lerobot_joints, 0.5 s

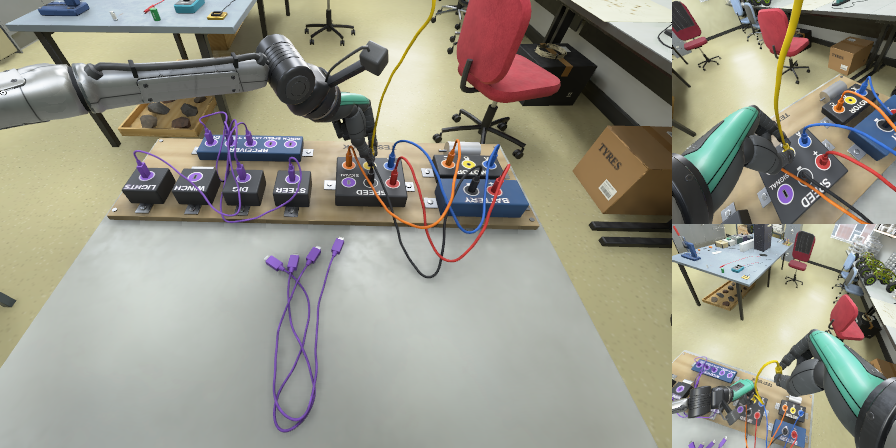R joints 124 32 -61 70 82 -94 53, 586 -121 452, 4 40 -91, 100 -8 1, 0, tips 14 36 125, 16 57 126, 7 45 64, -10 43 57, -22 42 51. L joints 104 26 -100 86 81 -41 56, 598 -62 67, -14 -40 -91, -95 30 1, 0, tips 16 -35 124, 16 -56 125, 7 -45 63, -10 -43 56, -22 -41 51. Torso joints 197. Base. Head 0 40. Camera 163 0 398, 64 0 -77, 0 -100 0
{"right_j1.pos": 124.2, "right_j2.pos": 31.7, "right_j3.pos": -61.0, "right_j4.pos": 69.9, "right_j5.pos": 82.4, "right_j6.pos": -93.9, "right_j7.pos": 52.7, "right_grip.pos": 0, "right_thumb_x.pos": 14.3, "right_thumb_y.pos": 36.0, "right_thumb_z.pos": 124.7, "right_index_x.pos": 15.7, "right_index_y.pos": 57.4, "right_index_z.pos": 126.3, "right_middle_x.pos": 6.8, "right_middle_y.pos": 45.2, "right_middle_z.pos": 63.6, "right_ring_x.pos": -10.1, "right_ring_y.pos": 43.1, "right_ring_z.pos": 56.7, "right_little_x.pos": -21.6, "right_little_y.pos": 41.6, "right_little_z.pos": 51.4, "left_j1.pos": 104.0, "left_j2.pos": 26.2, "left_j3.pos": -99.6, "left_j4.pos": 85.7, "left_j5.pos": 81.4, "left_j6.pos": -40.6, "left_j7.pos": 56.2, "left_grip.pos": 0, "left_thumb_x.pos": 15.6, "left_thumb_y.pos": -35.4, "left_thumb_z.pos": 123.9, "left_index_x.pos": 16.5, "left_index_y.pos": -55.5, "left_index_z.pos": 125.4, "left_middle_x.pos": 6.8, "left_middle_y.pos": -44.9, "left_middle_z.pos": 63.4, "left_ring_x.pos": -10.0, "left_ring_y.pos": -42.5, "left_ring_z.pos": 56.3, "left_little_x.pos": -21.8, "left_little_y.pos": -41.4, "left_little_z.pos": 51.2, "t1.pos": 196.6, "forward.pos": 0.0, "left.pos": 0.0, "turn_left.pos": 0.0, "pan.pos": 0.0, "tilt.pos": 39.9}

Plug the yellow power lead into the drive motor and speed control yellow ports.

{"right_j1.pos": 124.0, "right_j2.pos": 31.6, "right_j3.pos": -61.0, "right_j4.pos": 69.7, "right_j5.pos": 82.4, "right_j6.pos": -93.7, "right_j7.pos": 52.6, "right_grip.pos": 0, "right_thumb_x.pos": 15.7, "right_thumb_y.pos": 45.9, "right_thumb_z.pos": 121.7, "right_index_x.pos": 17.0, "right_index_y.pos": 47.0, "right_index_z.pos": 123.0, "right_middle_x.pos": 6.6, "right_middle_y.pos": 44.6, "right_middle_z.pos": 63.2, "right_ring_x.pos": -10.5, "right_ring_y.pos": 42.9, "right_ring_z.pos": 55.8, "right_little_x.pos": -21.4, "right_little_y.pos": 41.5, "right_little_z.pos": 51.2, "left_j1.pos": 103.7, "left_j2.pos": 26.0, "left_j3.pos": -100.9, "left_j4.pos": 84.8, "left_j5.pos": 82.9, "left_j6.pos": -38.6, "left_j7.pos": 53.9, "left_grip.pos": 0, "left_thumb_x.pos": 16.6, "left_thumb_y.pos": -52.8, "left_thumb_z.pos": 118.0, "left_index_x.pos": 19.2, "left_index_y.pos": -38.6, "left_index_z.pos": 118.6, "left_middle_x.pos": 6.9, "left_middle_y.pos": -44.9, "left_middle_z.pos": 62.4, "left_ring_x.pos": -10.2, "left_ring_y.pos": -41.9, "left_ring_z.pos": 56.8, "left_little_x.pos": -21.4, "left_little_y.pos": -41.4, "left_little_z.pos": 51.3, "t1.pos": 197.3, "forward.pos": 0.0, "left.pos": 0.0, "turn_left.pos": 0.0, "pan.pos": 0.2, "tilt.pos": 39.8}
